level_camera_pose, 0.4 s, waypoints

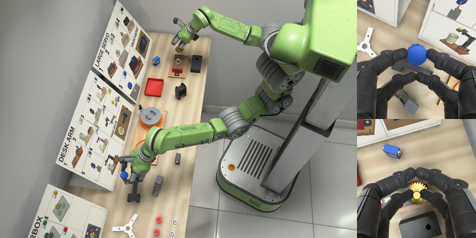R -40 1148 1105, -48 85 22, 40 -1 92, 0, tips 18 -7 146, 18 6 146, -18 12 147, -18 -12 147. L -219 1122 416, -51 85 -14, -27 0 96, 23, tips 18 20 146, 18 -19 146, -18 -7 142, -18 7 142. Base. Camera 1276, -2 86 50, 100 3 0
R490787526452585522540499592000t500500500i500500500m500500500r500500500 L445781354449585486473500596023t500500500i500500500m500500500r500500500 B500500500

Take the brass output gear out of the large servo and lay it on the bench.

R493790546456585528553499585000t500502499i500497498m500493498r500507498 L445781354449585486473500596008t500489496i500516494m500502500r500498499
